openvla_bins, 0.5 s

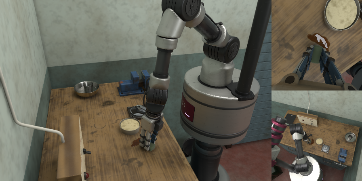R 52 224 1056, -11 81 57, 65 -38 66, 28. Camera 754, 0 -86 -50

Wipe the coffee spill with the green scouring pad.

127 111 158 127 128 127 54
